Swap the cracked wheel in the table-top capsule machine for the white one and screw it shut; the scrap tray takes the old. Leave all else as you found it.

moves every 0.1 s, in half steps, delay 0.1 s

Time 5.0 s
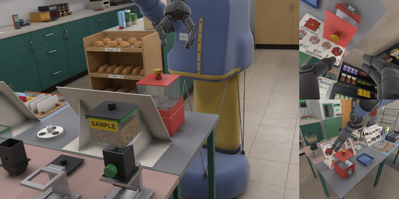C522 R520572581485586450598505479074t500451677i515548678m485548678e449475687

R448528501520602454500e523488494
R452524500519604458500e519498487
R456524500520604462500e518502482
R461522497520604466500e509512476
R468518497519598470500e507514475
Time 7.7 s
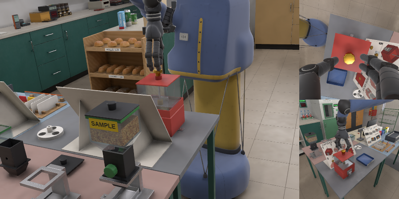C522 R502593580500600500473500404059t500459677i515541678m485541678e448486675

R502514501t500509498i500493499m500493499
R502506501t500502501i500497501m500497501
Rt500510501i500489501m500489501
R504500499t500510501i500489500m500489500
R504500499t500503500i500497500m500497500
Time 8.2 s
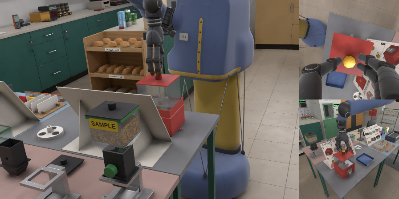C522 R502596580500600500473500404037t500470677i515530679m485530679e447488674

Rt500506497i500496498m500496498
Rt500516494i500490496m500489496
Rt500526489i500482493m500481493
R502498499500496500500t500527489i500483494m500480493
R502496499500474500500t500528488i500483494m500479493
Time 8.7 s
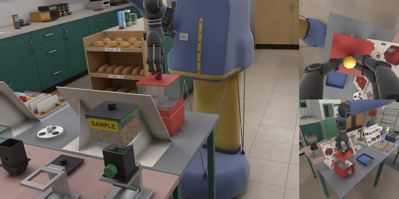C522 R502597580500600500473500404028t500474676i515523676m485526677e447488674

R502496499499448502500t500527489e516484503
R502496499499424502500
R501496498500406500500e527470508
R501496498500398500500
R501496496500394500500e530468511
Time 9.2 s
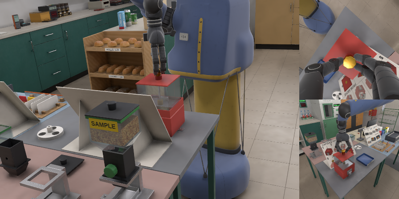C522 R502597580500600501533501406028t500474676i515523676m485525677e453481677

R501496496500394500500
R503496497500392500500e535468510
R504496495500392500500
R504496495498392499500e539468509
R504496495498394499500
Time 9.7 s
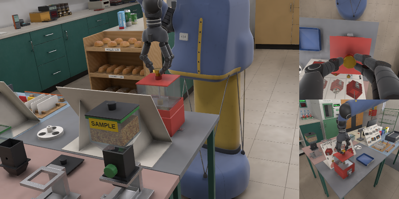C522 R501597580500600501596501473028t500473676i515522676m485525677e462472680

R506496495498392499500e543470509
R506496493500392500500
R508496494500392500500
R509496497498388499500e548472508
R509496497498386499500e553470510
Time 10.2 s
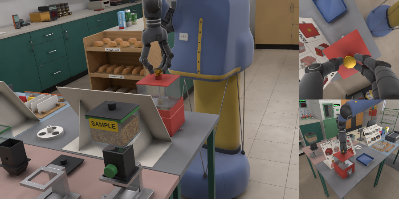C522 R501597580500600501576500565027t500474676i515523676m485525677e474464683

R509496497500388500500e555474506
R511496497500386500500e553478503
R511496499501386498500e553480505
R511496499499388498500e553482505
R510496501498386499500
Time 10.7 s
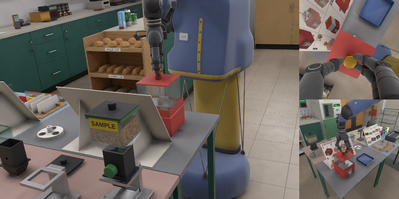C522 R501597579500600501485499599027t500474676i515523676m485525677e489458685

R510496503498388499500
R510496503500386500500
R510496503500388500500e557490498
R509496505500396500500e553492497
R507496504501400498500e530496496
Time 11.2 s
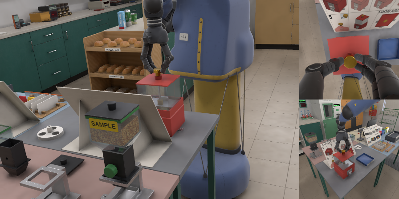C522 R502597579499600500408499540027t500475676i515524677m485526677e504454685

R505496504501402498500e507502498
R505496504501402498500i500481493m500478492e496502499
R503496503501402498500e492502498
R503496503501400498500e492502498
R503496503500402500500e492502498
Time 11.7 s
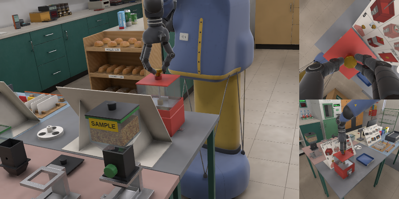C522 R502597580500600501412500453027t500475676i515524677m485526677e506454686

R502496501500404500500e493502496
R502496501501404498500e493504496
R502496501501434498500
R502496499500474500500e495504494
hold
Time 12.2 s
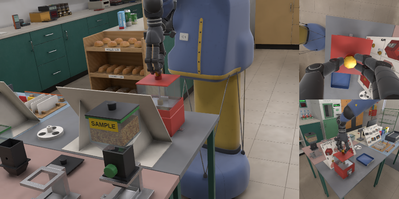C522 R502597580500600500466500406027t500475676i515524676m485526677e505453686

R502496499500500500500
hold
Rt500522491i500484495m500481494
Rt500509497i500493498m500492498
R502494499500502500500t500499500i500501500m500501500e480506496
R504496499500514500500t500499500i500502500m500502500e459510496
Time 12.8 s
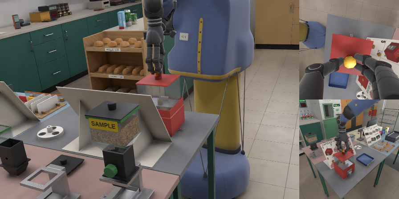C522 R502596580499600500466500406030t500473676i515524677m485527678e504454686

R504498499500530500500t500498500i500503500m500503500e441514495
R504498499500556500500t500497500i500504500m500504500e428520491
R502498499500580500500t500493500i500507501m500506500
R504500501500594500500t500493500i500506501
R506500502502602501500i500505501m500503500
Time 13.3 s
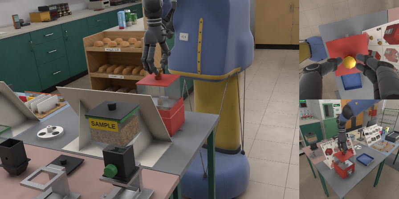C522 R502596579500600500421500438044t500466676i515531677m485534678e488457685

R504498499501608502500
R502498499499610502500
R503498497499610502500
R502498499500608500500i500501500
R504498499500608500500
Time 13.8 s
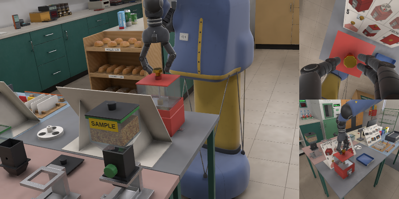C522 R502596579500600500406500534048t500464676i515534678m485535678e473465683

R502498499500608500500e459532484
R502498499502610501500
R504500499501610502500
R502500501499606502500
R500498500499604502500e463534485
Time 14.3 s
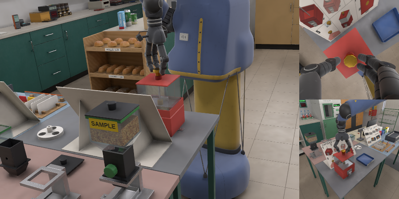C522 R502596579500600500477500597048t500464676i515534678m485535678e461473680

R500498500500604500500
R502498501500604500500e470534483
R502500501502598501500
R504498501502590501500
R502500501500588500500e486520490
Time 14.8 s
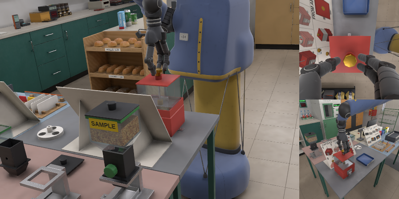C522 R502596579500600500563500578048t500464676i515534678m485535678e453481676

R501498502499594502500
R503496503499602502500e483524489
R503498503500604500500
R502500501500602500500
R502500501502586501500t500507500i500493500m500493500e489522488
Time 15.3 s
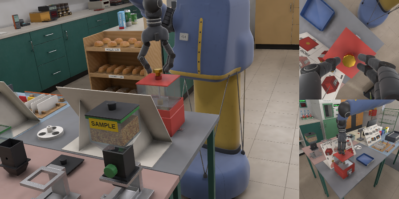C522 R501596579500600500600500498048t500464676i515534678m485535678e447488674

R504498501502556501500t500511500i500488500m500488500e509494498
R506496502500516500500t500511500i500488500m500488500e517478505
R504498501500476500500t500505499i500497499m500497499
R504498501500442500500t500514495i500493497m500493497e506496500
R502498499500416500500t500524490i500485494m500486494
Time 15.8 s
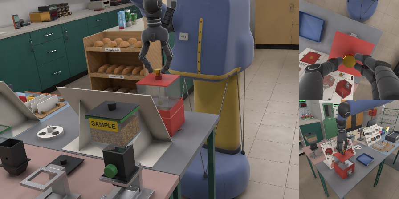C522 R501596580500600500600500493030t500472677i515525677m485525677e450485675

R505498497500402500500t500526489i500483494m500484494
R507496498500396500500t500528488i500479493m500480493e529470508
R507496498500394500500
R506496500500394500500
R506496500500394500500e532468512
